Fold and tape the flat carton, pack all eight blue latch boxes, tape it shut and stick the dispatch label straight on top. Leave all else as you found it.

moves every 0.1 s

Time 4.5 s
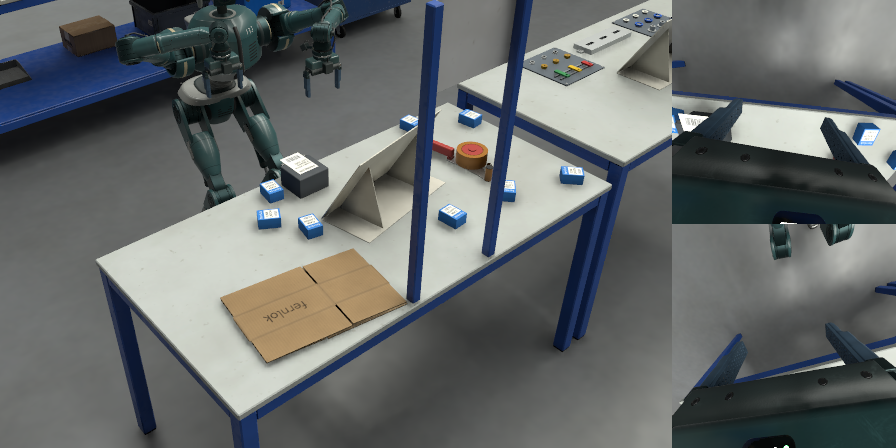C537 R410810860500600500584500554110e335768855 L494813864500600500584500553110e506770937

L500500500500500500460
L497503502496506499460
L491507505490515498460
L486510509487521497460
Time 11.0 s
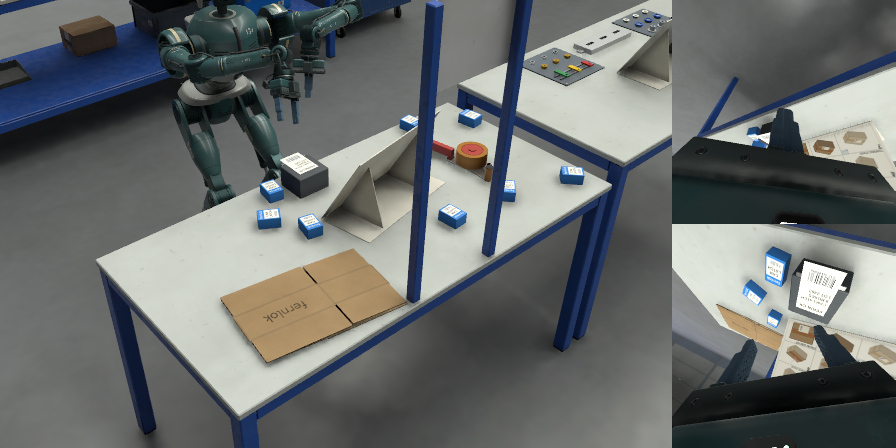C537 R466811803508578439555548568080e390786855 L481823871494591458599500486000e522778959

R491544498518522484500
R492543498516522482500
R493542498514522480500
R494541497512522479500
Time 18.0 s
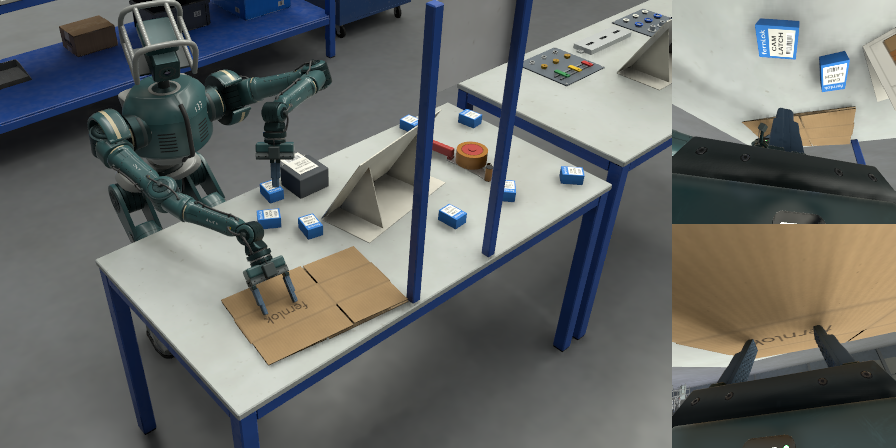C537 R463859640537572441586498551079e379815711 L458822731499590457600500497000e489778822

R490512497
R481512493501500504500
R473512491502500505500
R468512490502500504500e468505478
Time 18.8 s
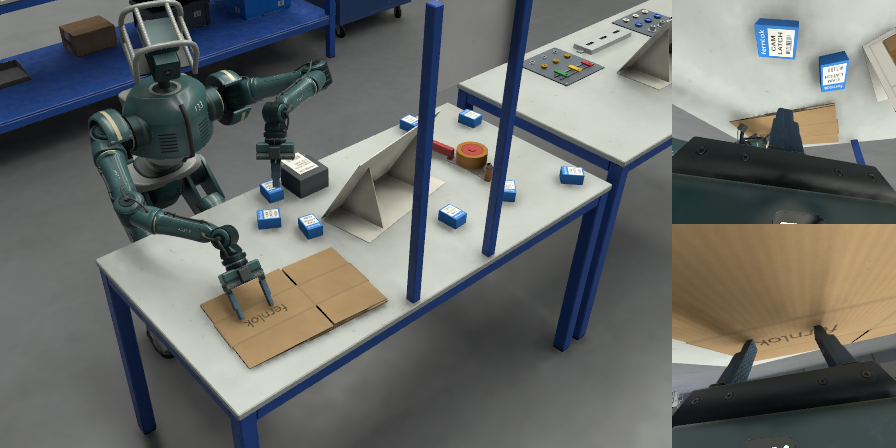C537 R445859636538575445584497554080e355818697 L458823731499590457600500497000e489778822

R454512502504499507500
R454511505505499507500
R454511508505499508500
R456511510505499508500
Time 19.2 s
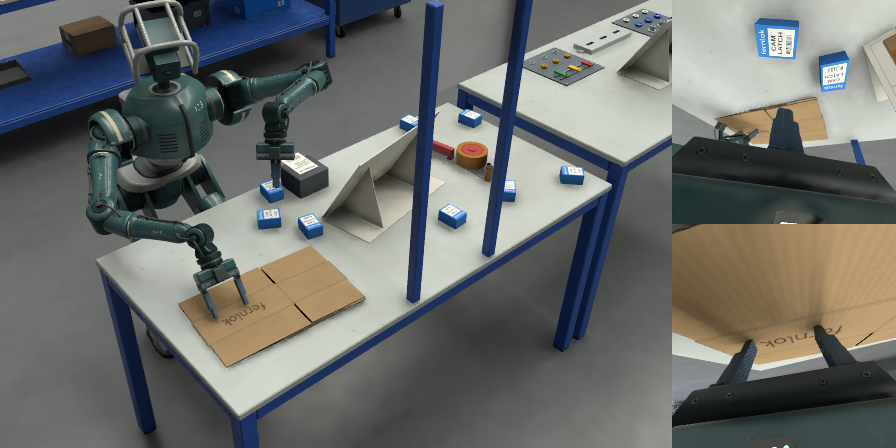C537 R428859638536579450583497555080e338819692 L458823731499590457600500497000e489778822

R456511513505498508500e463497496
R457512515506498507500
R458511517506498508500
R458511520506498508500
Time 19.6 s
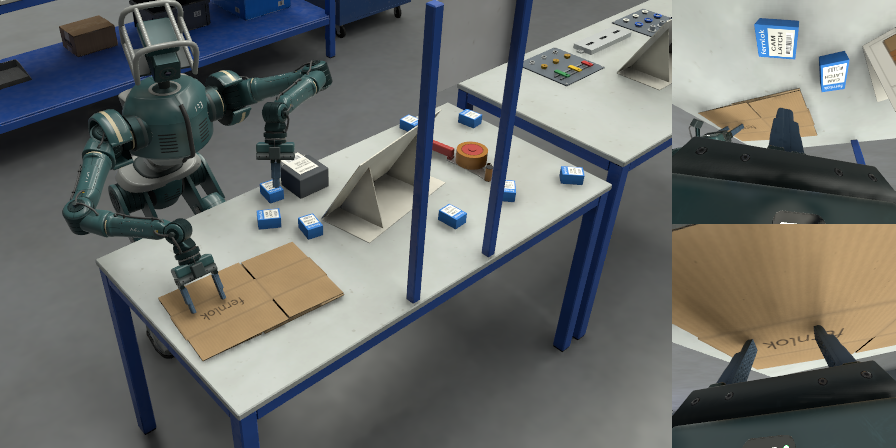C537 R412859645533584457582497557080e322817692 L458823731499590457600500497000e489778822

R459511522506498508500
R460511523506498508500
R461511525506498508500
R461511526506498508500
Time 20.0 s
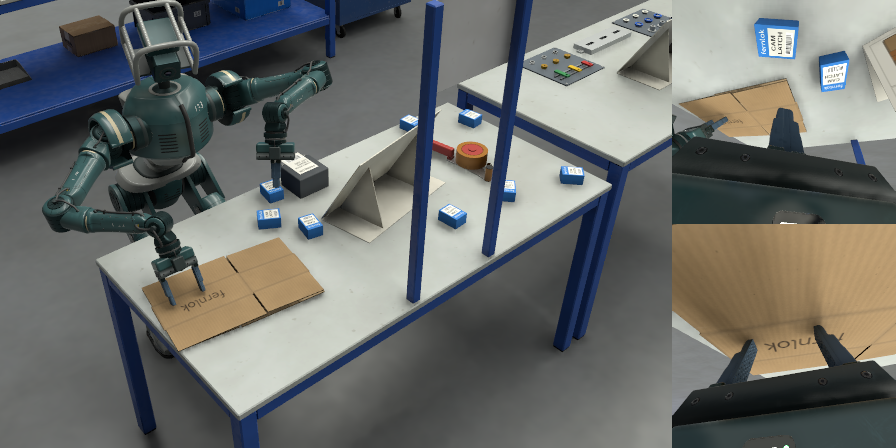C537 R397860654529588463581497559080e308816694 L458823731499590457600500497000e489778822

R462511528506498508500e473493507
R463511528506498509500e473493508
R465511529506498509500e477495508
R467511530506498509500e477496509
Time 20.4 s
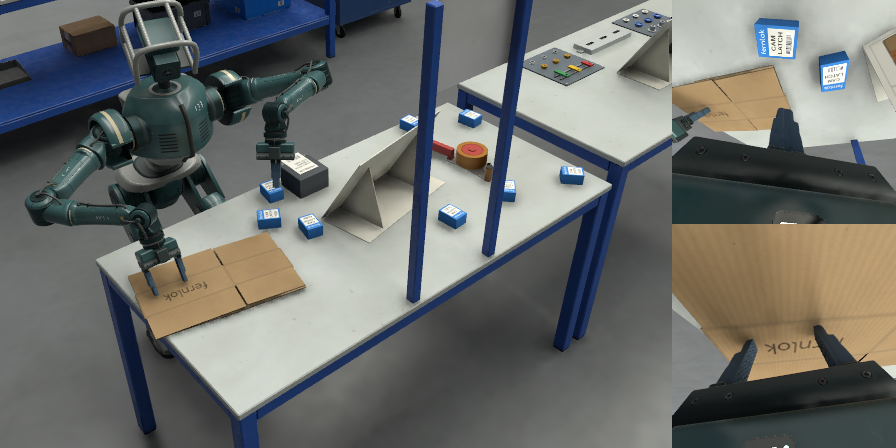C537 R384860665525592470580497560080e296813698 L458823731499591457600500497000e489778822

R469511529506498508500e482494508
R472511527506498508500
R474511526505498508500
R476511525504497507500
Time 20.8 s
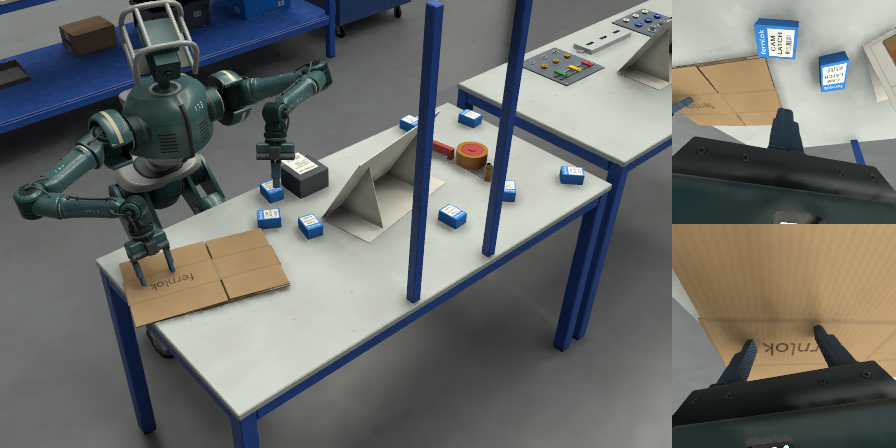C537 R374860675521595477579498561080e288811701 L458823731499591458600500497000e489778822

R483511517503498506500
hold
R495510504
hold
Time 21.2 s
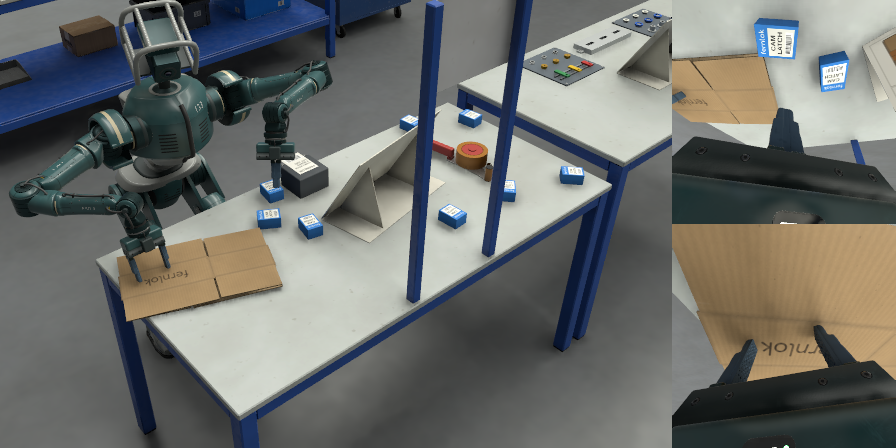C537 R371860678519596479579498561080e285810703 L458823731499591457600500497000e489778822

hold
R496507503e502499499 L500497499e500496500
R496501503e502493499 L500491499e500490500
R496492502e502486499 L500484500e500484500
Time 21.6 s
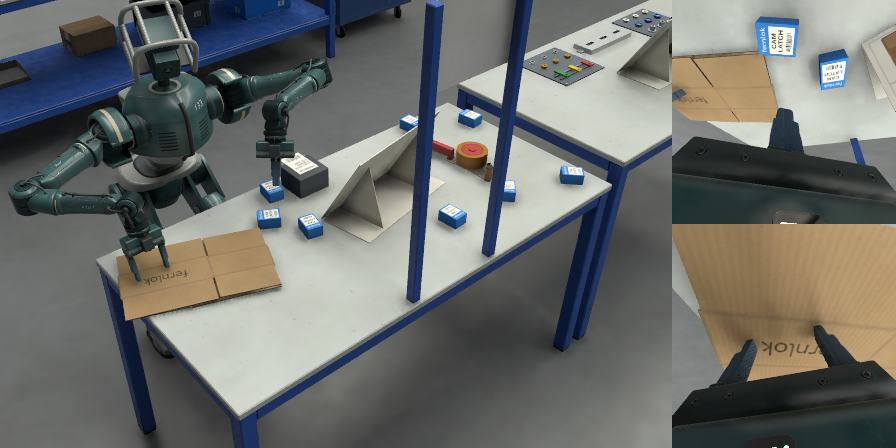C537 R370860679517596480579499562080e285809703 L458820731499591458600500497000e489776822

R498482501e501480499 L500479500e500480500
R500474501e501478499 L500474500e500477500
R500473500e501477499 L500473500e499476500
R500478500e500479500 L500478500e500479500
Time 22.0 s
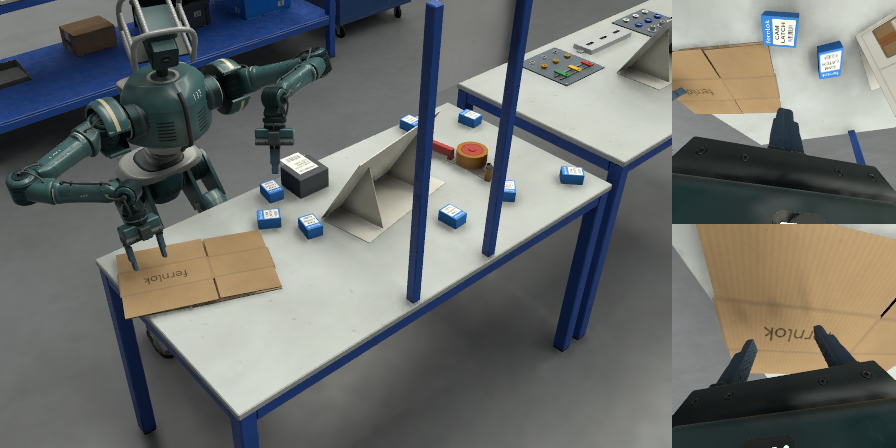C537 R370849679516597480578500562080e286800703 L458809731499590457600500497000e489767822

R499481500e500479500 L500481500e500480500
R500482500e500480500 L500482500e500481500
R500482500e500482500 L500483500e500482500
R500481500e500482500 L500482500e500482500
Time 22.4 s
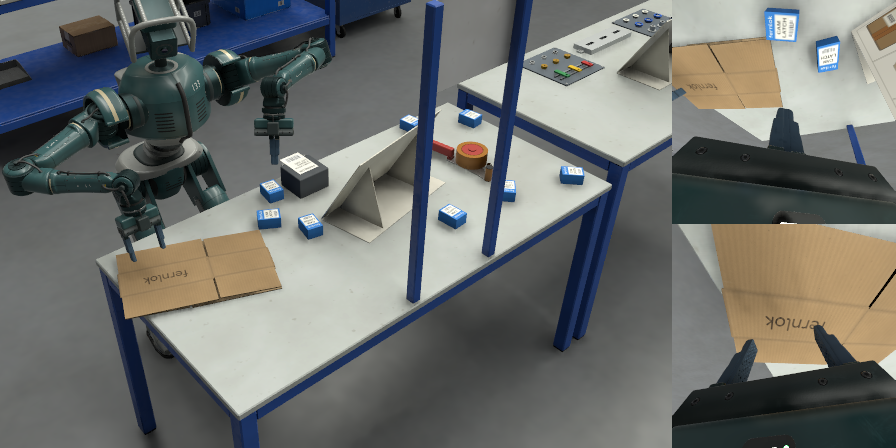C537 R369841679516597480578500562080e286791703 L458801731499591458600500497000e489759822

R500481500e500482500 L500482500e500481500
R500481500e500481500 L500481500e500481500
R500482500e500481500 L500481500e500481500
R500482500e500481500 L500482500e500481500
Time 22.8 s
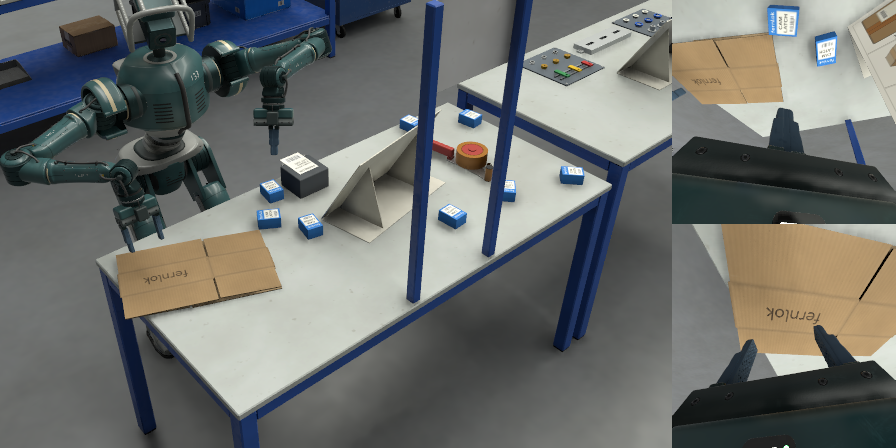C537 R369833679516597480578500562080e286783703 L458793731499591458600500497000e489750822

R500482500e500482500 L500482500e500482500
R500483500e500482500 L500483500e501483500
R500483500e500481500 L500483500e501481500
R500486500e500480500 L500486500e501481500
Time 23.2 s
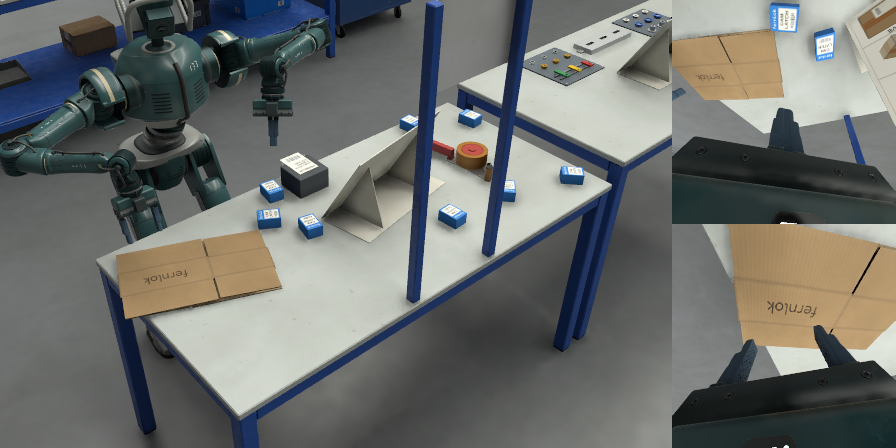C537 R369826679516597480578500562080e286775703 L458786731499591458600500497000e489742822

R500491500e500486500 L500491500e501488500
Le500495500
L500499500
R500499500
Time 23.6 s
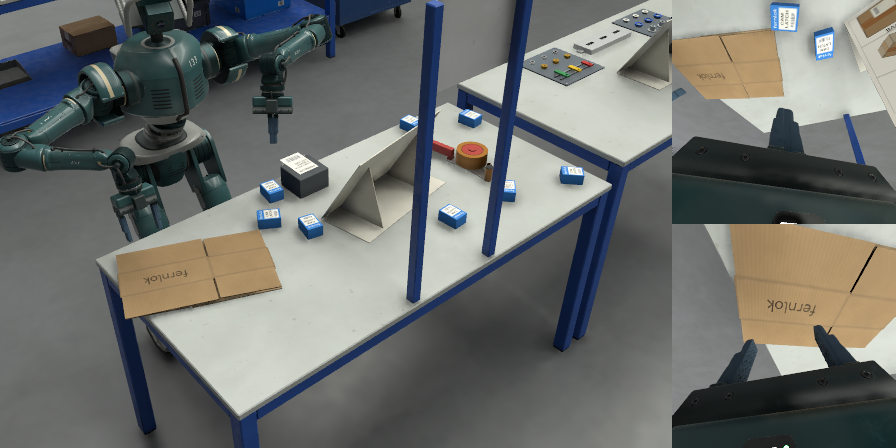C537 R369824679516597480578500562080e286772703 L458784731499591458600500497000e489739822

hold
hold
R515505505494490503460 L496518485499507500500
R530509510488479506500 L491537471498515501500
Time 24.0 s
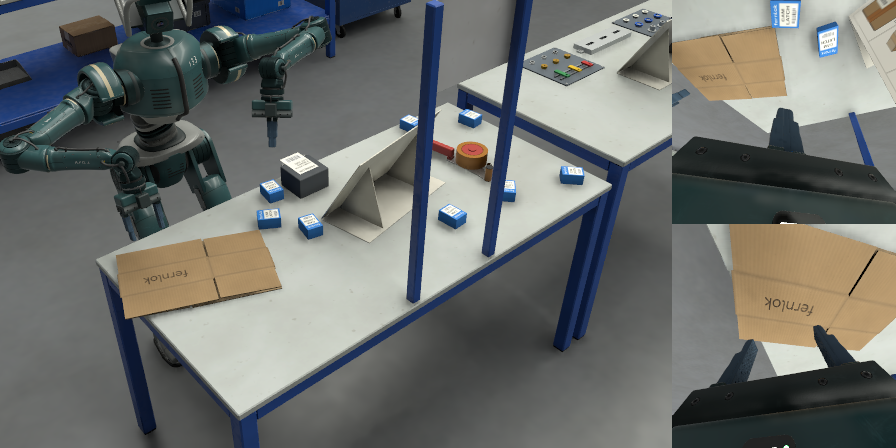C537 R373825681516596476572506569074e288773702 L457789727496590457599500490000e489741820

R538512514485475508500 L490547464497518501500
R538511517484475508500 L489545464497518501500
R537510522484475507500 L488544466497518501500e494528469
R536510525485475507500 L488545465496518501500e492529471
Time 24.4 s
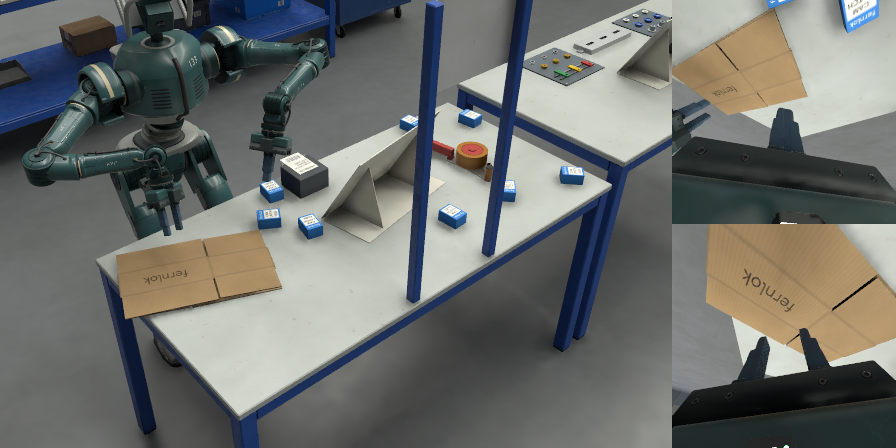C537 R389830688517590460540531586040e304779695 L452808712483588457593501464000e488753807

R534511528485476507500 L489546465496518501500e489533470
R532510531485475507500 L490543468497517501500e487533471
R528510533485475507500 L494526480498510501500
R525510535485475508500e542507500 L497509492
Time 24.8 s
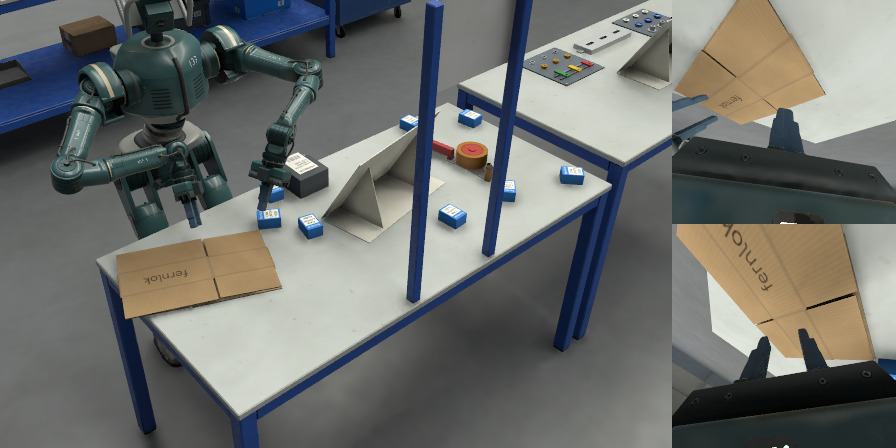C537 R403834701524582448503553585040e321784693 L449822701473587458585500447000e483765796

R521510537485476508500e540507501 L500500499499501500500
R518509537485476507500e537507504
R514510537485475507500e534507506 L501500500
R511510534486476507500e531506507
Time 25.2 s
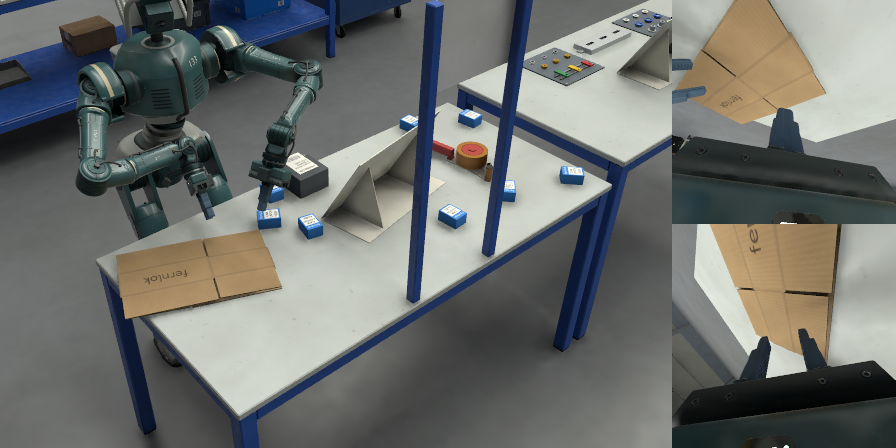C537 R410839717535573441469568566040e338787694 L449822701473586458585500447000e483765796

R506506521491485504500e519503505
R502502508
R500500501
hold
B500500499
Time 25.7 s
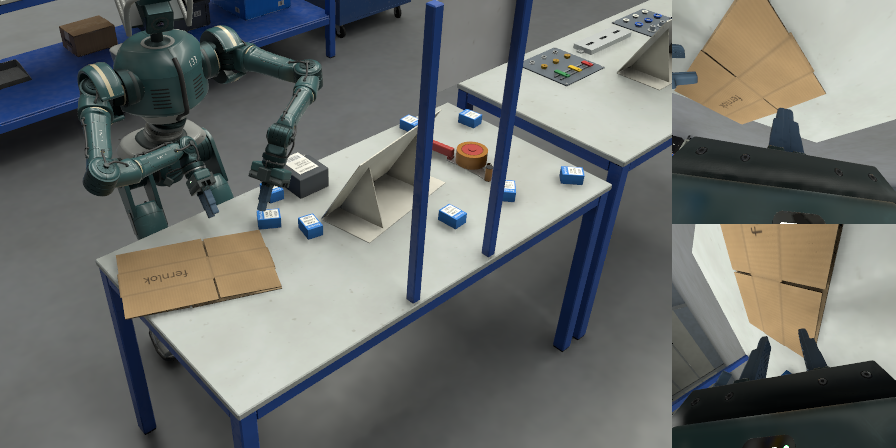C537 R411839720539571441461571559040e343787695 L449822701473587458585500447000e483765796

B498497490
B495492473
B493486455
B491482443
